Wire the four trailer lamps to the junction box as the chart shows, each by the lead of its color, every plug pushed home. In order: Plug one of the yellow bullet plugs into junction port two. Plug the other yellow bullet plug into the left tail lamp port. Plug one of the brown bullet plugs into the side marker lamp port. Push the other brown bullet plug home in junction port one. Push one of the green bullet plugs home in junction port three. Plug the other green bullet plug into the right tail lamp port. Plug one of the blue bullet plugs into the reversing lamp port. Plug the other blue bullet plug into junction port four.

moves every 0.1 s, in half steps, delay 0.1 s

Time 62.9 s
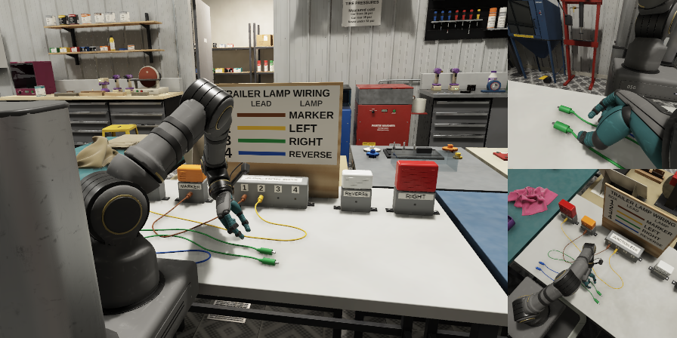C517 R491604458560577476463500407017t512519604i513560605m505537562e476522433

hold
hold
R517508492
R533520486
R548530480
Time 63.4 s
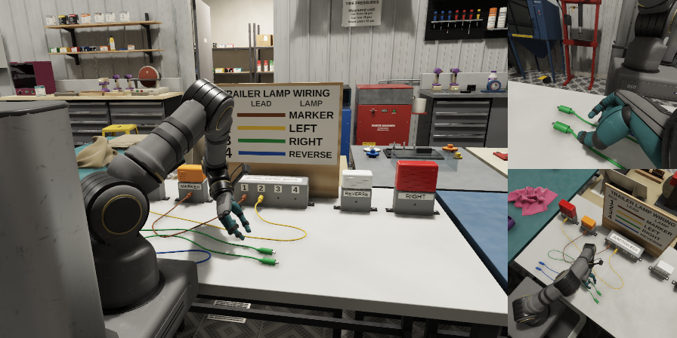C517 R491604457560577476463500407017t512519604i513560605m505537562e476523432

R554536478t501501500i500499500
R548534480t500503500i500497500
R540534483t500501500i500499500
R527528488t500503500i500496500
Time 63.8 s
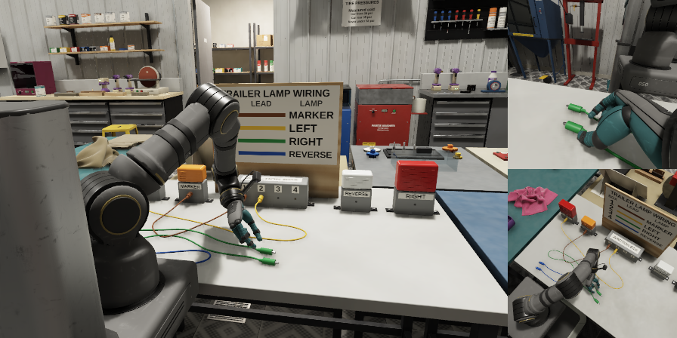C517 R499610454560577476462500407015t513520604i513559605m505537562e479525431

R518524493t500503500i500496500
hold
R505508498t500503501i500496500
Rt500503501i500496500
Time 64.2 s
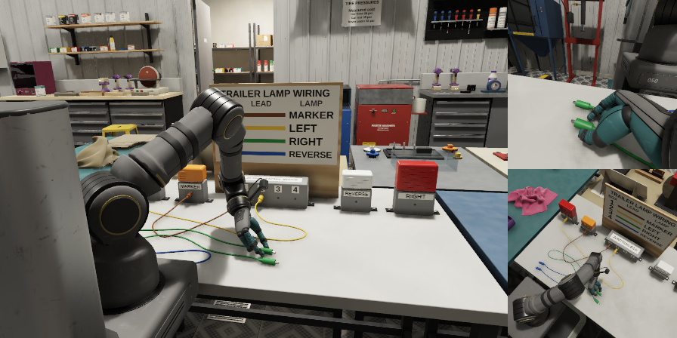C517 R503614452560577476462500407010t513523604i513555605m505537562e481527432

R500502500i500496500
Rt499505500i500495500
Rt499506500i500495500
Rt499502499i500499499
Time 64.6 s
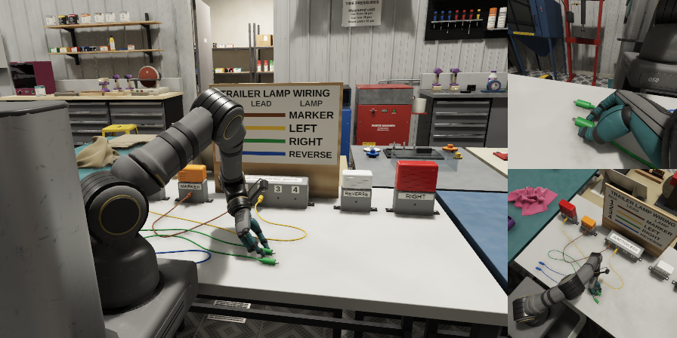C517 R503614452560576476463500407006t514525605i513551605m505537562e481527432

Rt499506498i501495498
R498488504t500510497i502492497m500500497
R496462509t500512496i502489496
R496436524502488501500t500510497i501491497e487466485
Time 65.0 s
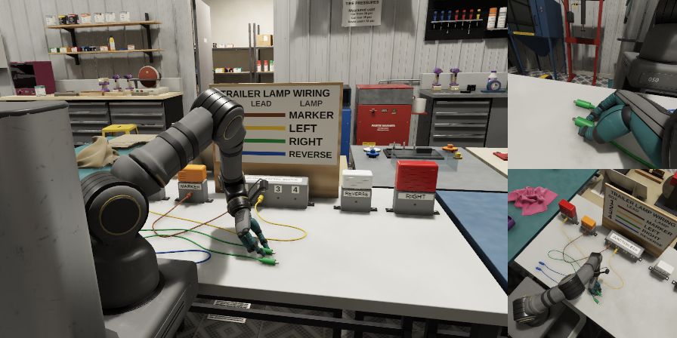C517 R503614452560577476463500407004t514527605i513550605m505537562e481527432

R498418545504468500500t500505498i500494498m500500497
R505422563507446499500t500504499i500496499
R511438577508432497500m500500497
R516460582508424497500t500506499i501495499
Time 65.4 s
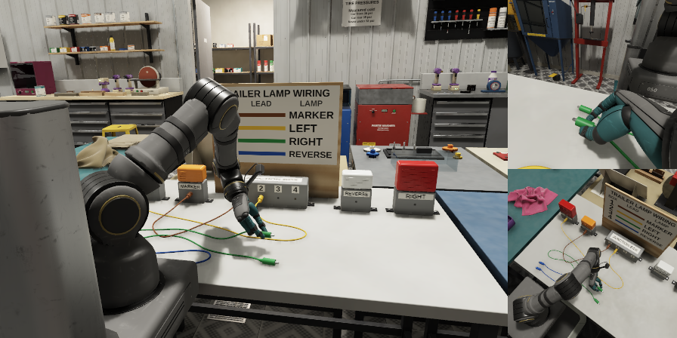C517 R503603458562577485475502403004t513527604i513550605m505537558e478521429

R518478582509420500500t500505499i501495499
R519488581509418500500t500506498i501494498
R520494577510416502500t501507498i501493498m500500499
R521496575509416504500t501508497i501492497m500501498e498476471
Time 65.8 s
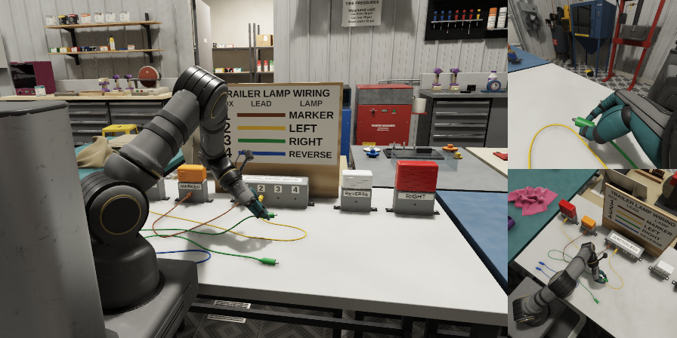C517 R505598472562577516517507402004t513527605i513550605m505537556e474516428

R522498573509416504500t501509497i501491497m500500498
R524500574508418506500t501510497i501490497m500500498
R525502577508418506500t501511497m500500498
R525506581508418508500
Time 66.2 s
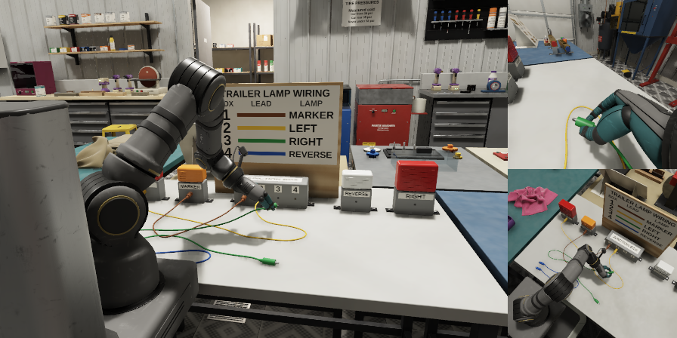C517 R509598486544576547562512422004t513527604i513550605m505537554e474512422

R526510584508418508500i502490496
R527520587507420510500
R527532587505426509500
R524540579503438508500e547544503
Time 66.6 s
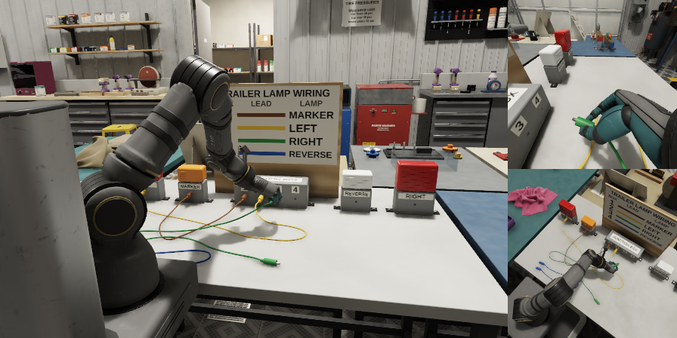C517 R512599499520576562586517452004t513527604i513550605m505538553e476512420

R520542564504456506500
R515534546503474503500
R509524528
hold
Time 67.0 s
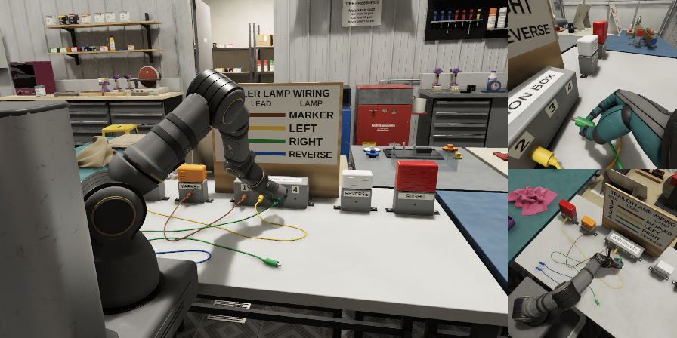C517 R514605510499575566595520478004t513527604i514550605m505538553e482519421

R501506507502498501500t501507498i501493498
Rt501504499i500496499m500500501
Rm500500502
hold
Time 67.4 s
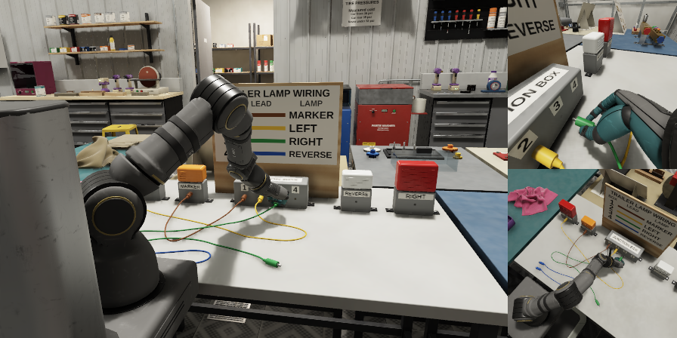C517 R515607512497575566596521480004t514527604i513550605m505538553e483520422

Rm500500502
hold
hold
R501500507500498500500
R503500519498494499500
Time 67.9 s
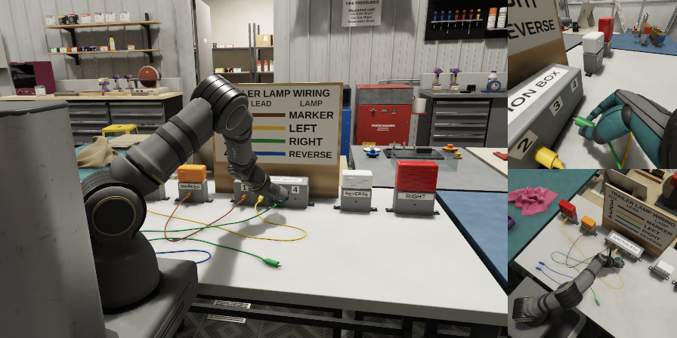C517 R515607512497575566596521481005t514527604i513550605m505537555e483520422

R504500526
R503500528
R504500526
R504500521
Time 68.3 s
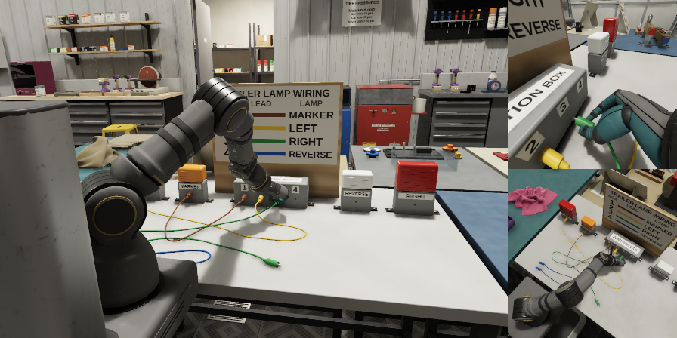C517 R515607515496575566596521483005t514527604i513550605m505537555e483522424

R502500514
R503498508
hold
hold
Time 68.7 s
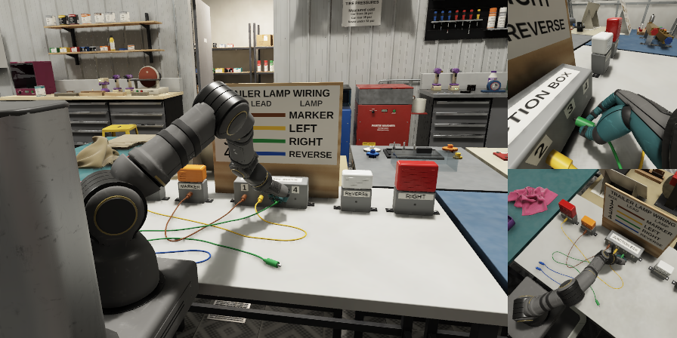C517 R515607518496575566596520483005t514527604i513550605m505537555e483524425

Rt500505498i501494498
Rt501507498i501493498
Rt501508498i501492497m500500499
Rt501507499i501494498
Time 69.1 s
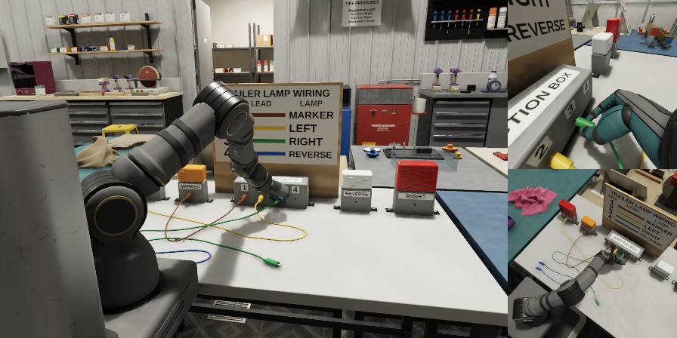C517 R516607518496575566596521483005t513527604i513550605m505537555e483524425

R499500502t501510497i502490496
R499500506t502518494i503483493
R498500510t503525489i505476489
R499500513t503526488i505476488m500500499
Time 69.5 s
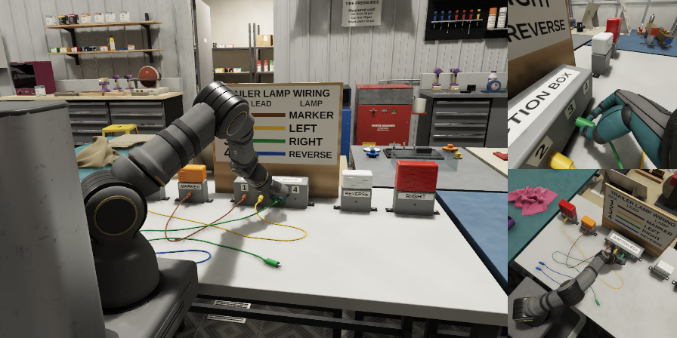C517 R515607518496575566596521483004t513527604i513550605m505537554e483524425

R498500514499498497500t504525489
R496498514499498488500
R496498514496498479500m500500499
R496500514494500473500
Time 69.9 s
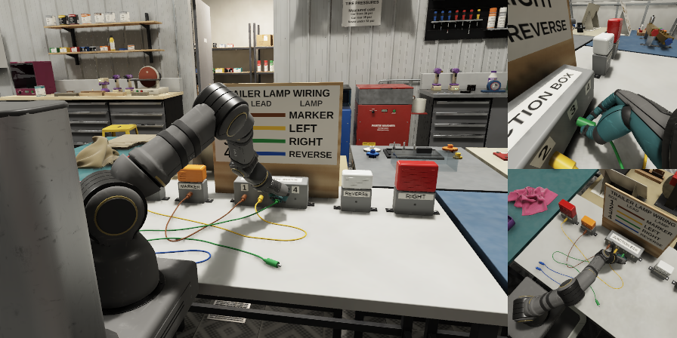C517 R516607519497576565597519483003t513529604i513550605m505537554e483524427

R496502514494500469500
R494504513494500469500
R492504514494498469500
R489502515494498469500
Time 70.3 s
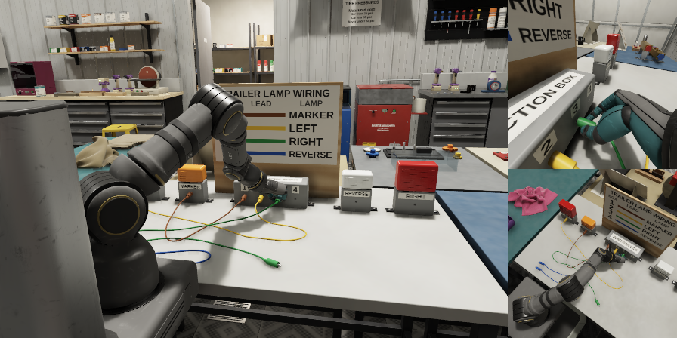C517 R516607519509578563598504482003t512529604i513550605m505537553e480525430

R489500515494498469500
R492498514495498467500
R493498515494498469500
R496502514496498470500
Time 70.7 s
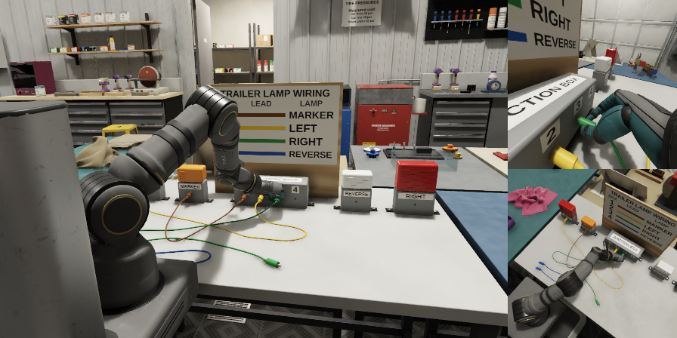C517 R515607519521577560598486483002t512529604i513550605m505537553e477526434

R498504514497500472500
R497504512497500477500
R496502514498500484500
R497500512500498500500e504508500
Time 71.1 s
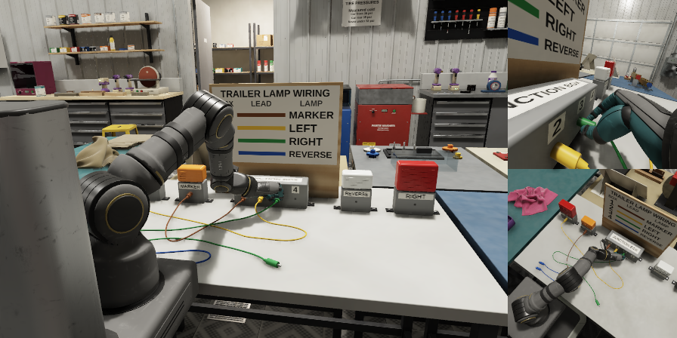C517 R515607520533575558594471483002t513529604i513550605m505537553e475529438

R499498513502498514500
R499498513503498517500
hold
Rt507524490
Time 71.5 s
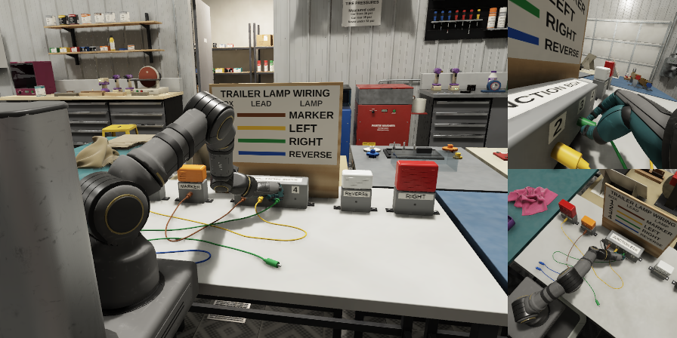C517 R515607520531575558595474483002t512529604i513550605m505537553e476529437

hold
hold
R499500506t506519492i504480491
R500500500t502508498i501492498
Rt500499500i500501500
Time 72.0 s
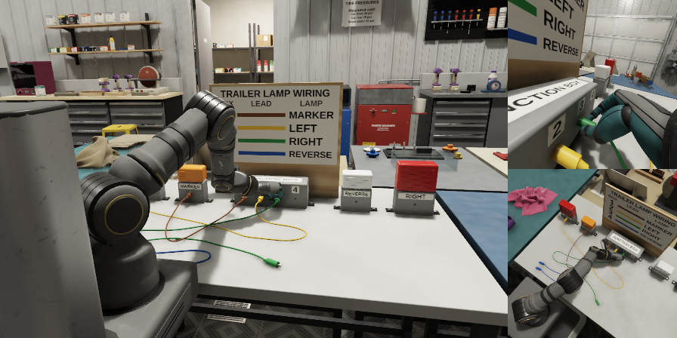C517 R515607520530576558595476483003t512529604i513550605m505537553e476529437

R502500501i500501500
Rt500498500i500502500
Rt500498500i500502500
Rt500494500i500505500m500500501
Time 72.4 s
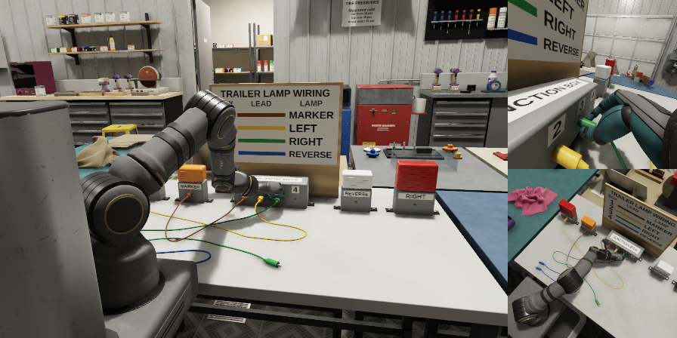C517 R515607521529575559596476483006t512526604i513553605m505537553e476528436

Rt501492500i500507500m500500503
Rt501494500i500505500m500499504
Rm500500505
R498494495m500500505
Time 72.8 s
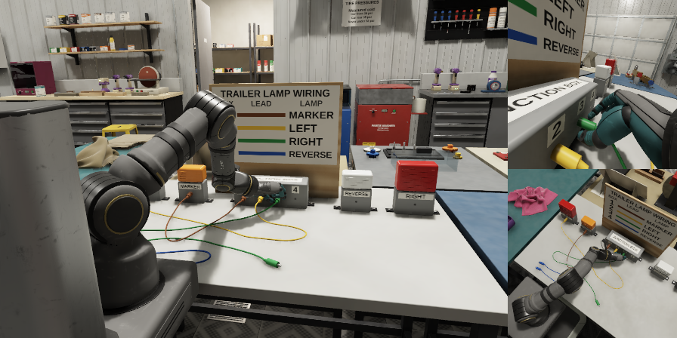C517 R515607521529575559596476483016t512520604i513559605m505537556e476528436

R496480481m500500505
R493462462m500500502
R490442443m500500502
R487434435
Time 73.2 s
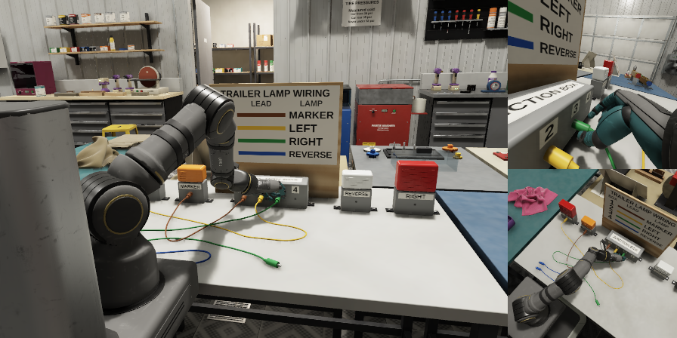C517 R515604517529575559596476483017t512519604i513559605m505537561e476525435

R489440440
R493456453m500500501
R495474472
hold
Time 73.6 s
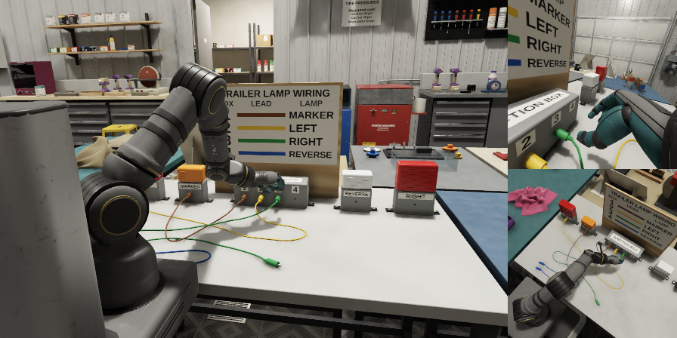C517 R513595508529575559596476483017t512519604i513559605m505537562e473515427

hold
hold
hold
B500498500
B500490501
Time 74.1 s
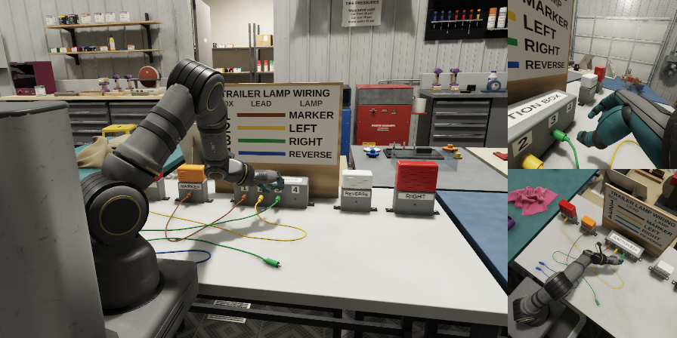C517 R513594507529575559596476483017t512519604i513559605m506537562e472513425

R502500501 B501477501
B501463501
B501451501
B501442502
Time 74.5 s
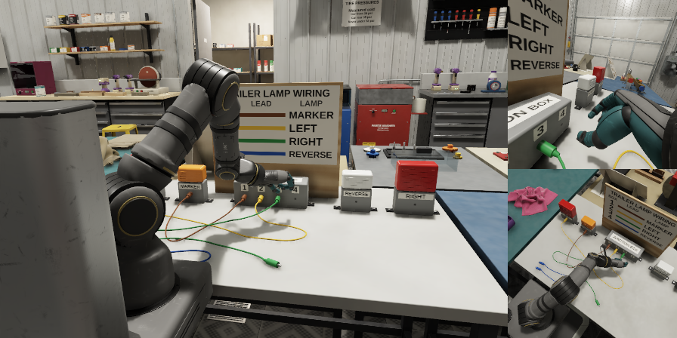C517 R522594506529575559596476483017t512519604i513559605m506537562e480513424

B501436503
B501432503
B501432502
B501436502
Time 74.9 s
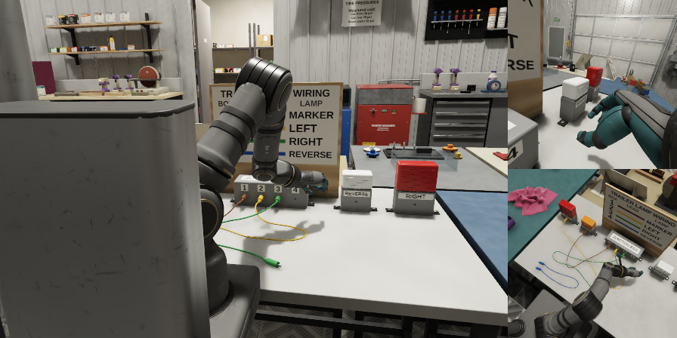C517 R547594501529575559596476484017t512519604i513559605m506537562e504513419

B501443502
B501453502
B501465501
B500479501
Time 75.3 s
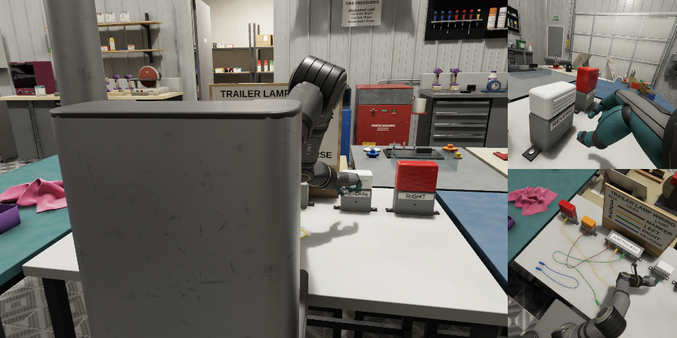C517 R568594498528575559596476485017t512519604i513559605m506537562e527513415

hold
hold
hold
hold
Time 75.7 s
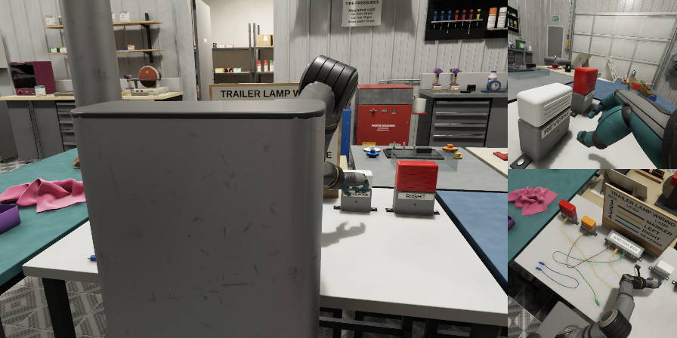C517 R571594497528575559596476485017t512519604i513559605m506537562e532513414

hold
R476500485
R450500469502504501500
R417500450511518500500
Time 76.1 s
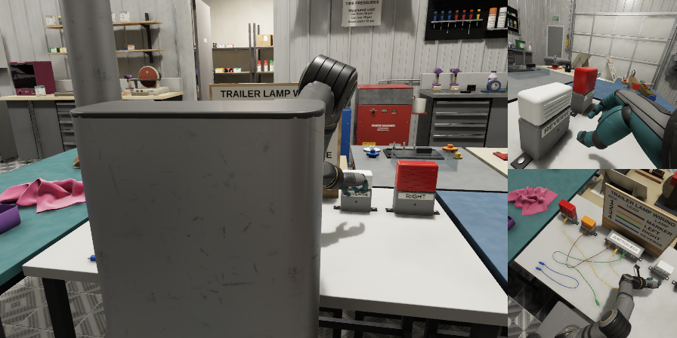C517 R570594496528575559596476485017t512519604i513559605m506537562e532513414

R400502440522538501500
R392506439530554502500
R395508440535566505500
R401510443536570507500
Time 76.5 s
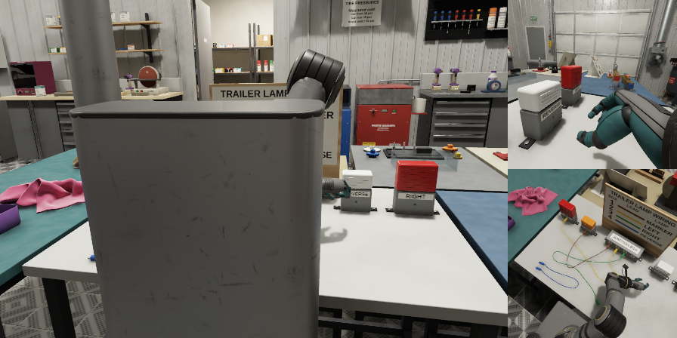C517 R555594488539569561591480464017t512519604i513559605m506537562e527510416

R408510446537572510500e482536551
R413510450536574514500
R416510454534574517500
R417508456530574520500
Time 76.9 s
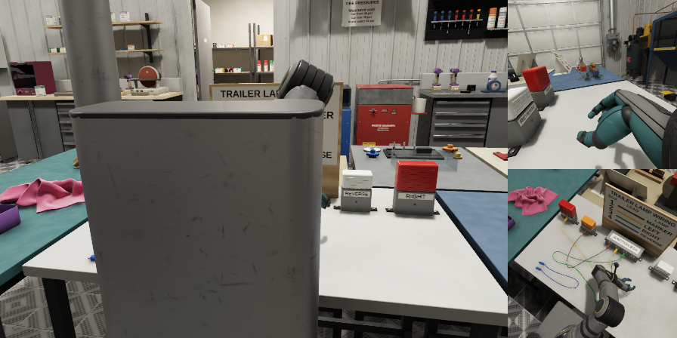C517 R541595479558560555571495430017t512519604i513559605m506537562e524515423

R417508456527576523500
R418506457521576527500
R418504457517578530500
R418504457510578531500e503522517
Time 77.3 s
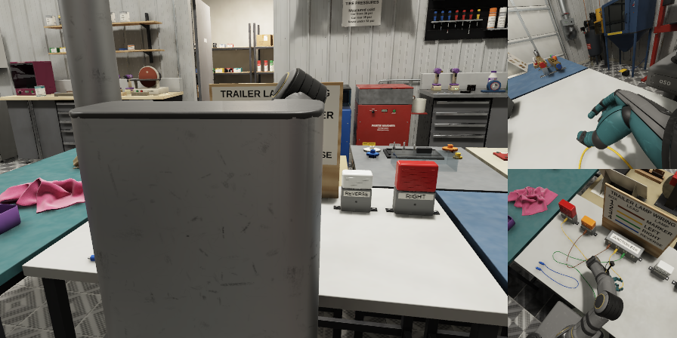C517 R528596472570561538537514408017t512519604i513559605m506537562e521519428

R418502457504578530500e508524517
R418502457496578529500
R418502457490578526500
R415504455485578524500
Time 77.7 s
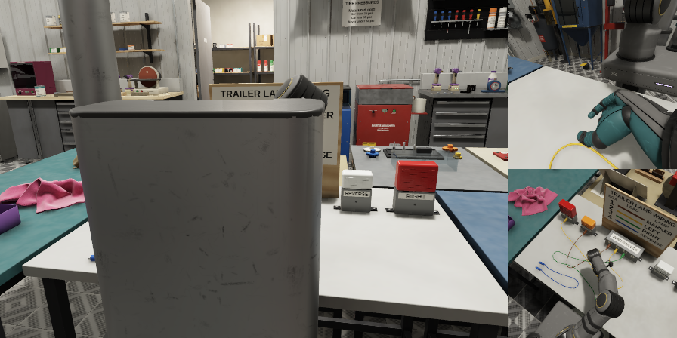C517 R515597464570571510494519402017t512519604i513559605m506537562e522522431

R412508452482578520500
R412514448479574517500
R420522444479566513500
R447528448483550510500
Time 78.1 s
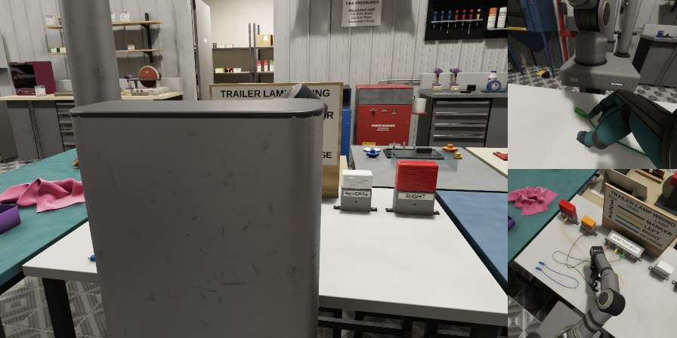C517 R501599455559577477454508412017t512519604i513559605m506537562e522526433

R474530456487532505500
R494526469492518503500
R502518481
hold
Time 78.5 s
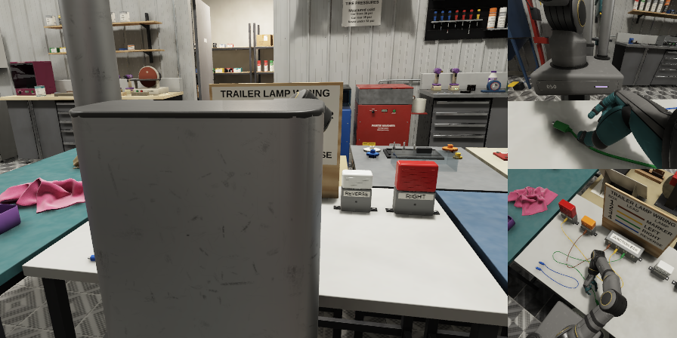C517 R496603448551576461439501421017t512519604i513559605m506537562e525529434

R502502496499502502500
hold
hold
R516510489
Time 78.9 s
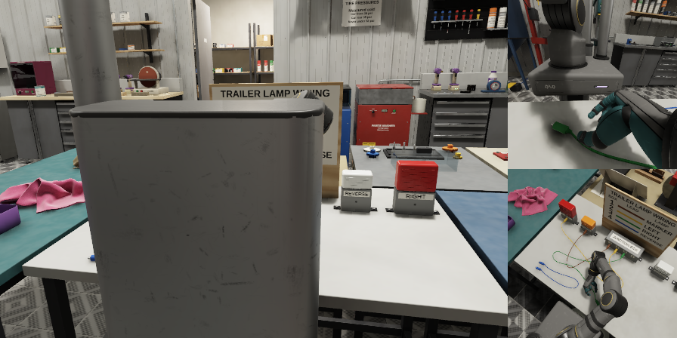C517 R496604447550577460438500422017t512519604i513559605m506537562e525529434

R529520478e523502488
R542530469500498500500e531502483
R547534464i500499500
R543536467t500501500
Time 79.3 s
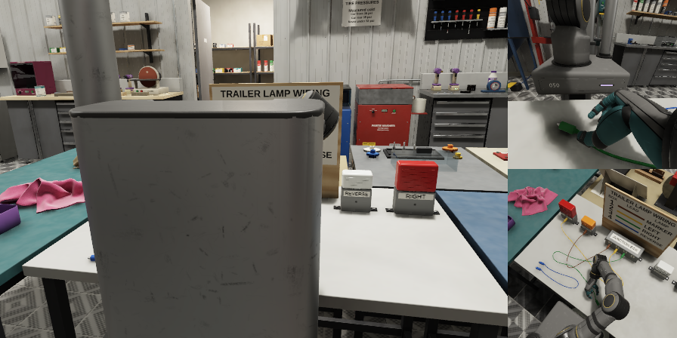C517 R500607444551577460438500422017t512519604i513559605m506537562e528530432

R536534472t500502500i500497500
R526530481t500505500i500495500
R516524488i500495500
Rt500504500i500495500
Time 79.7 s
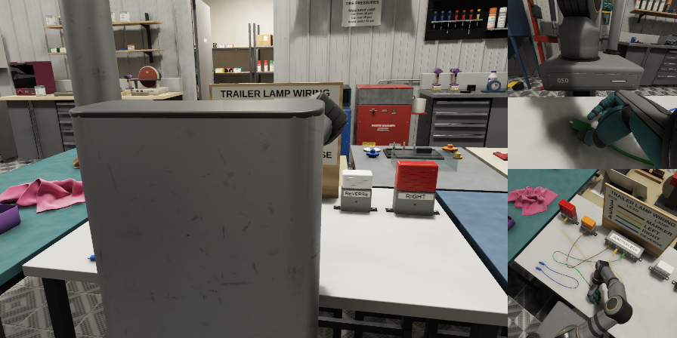C517 R506613439551577460438500421011t513523604i513555605m506537562e532531430

Rt500504500i500495500
Ri500495500
Rt499504500i500495500
Rt499502500
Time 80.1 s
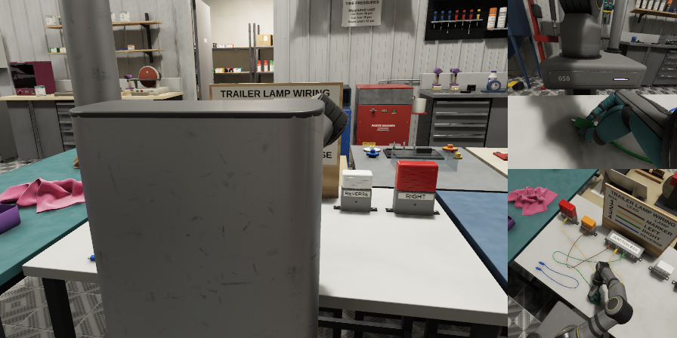C517 R506614439551577460438500421006t513525604i513551606m506537562e532531430

Rt500503499i501495498
R502502501t500507498i501492497m500500498
Rt501511497i502489496m500500497
R503486503t500511497
